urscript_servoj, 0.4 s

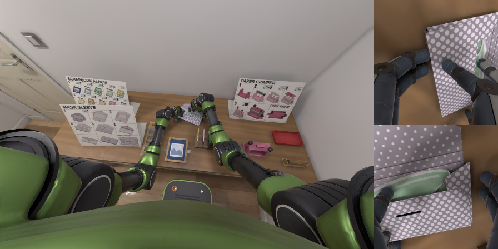R joints -17 29 64 25 -65 126, 658 -15 21, 5 -10 -99, -44 -90 7, 118, tips 0 -68 145, 12 66 147, -12 67 147. L joints -5 6 91 34 -47 139, 616 108 22, 27 -18 -95, 79 -53 32, 16, tips 0 17 146, 12 -16 147, -12 -16 147. Torso joints 637. Base. Head 6 60. Camera 99 7 826, 50 5 -87, 10 -99 0
servoj([-0.2976, 0.5065, 1.1120, 0.4369, -1.1431, 2.2057]) # right
rq_move(17) # right
set_thumb([0.000, -0.068, 0.145]) # right
set_index([0.012, 0.066, 0.147]) # right
set_middle([-0.012, 0.067, 0.147]) # right
servoj([-0.0862, 0.1020, 1.5834, 0.5989, -0.8137, 2.4240]) # left
rq_move(223) # left
set_thumb([0.000, 0.017, 0.146]) # left
set_index([0.012, -0.016, 0.147]) # left
set_middle([-0.012, -0.016, 0.147]) # left
set_torso([0.637])
set_base([0.000, 0.000, 0.0000])
set_head([0.1028, 1.0479])

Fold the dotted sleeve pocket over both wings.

servoj([-0.3091, 0.5248, 1.0819, 0.4288, -1.1328, 2.2137]) # right
set_index([0.012, 0.067, 0.146]) # right
set_middle([-0.012, 0.068, 0.146]) # right
servoj([-0.0878, 0.1046, 1.5709, 0.5947, -0.8128, 2.4245]) # left
rq_move(225) # left
set_thumb([0.000, 0.016, 0.146]) # left
set_index([0.012, -0.015, 0.146]) # left
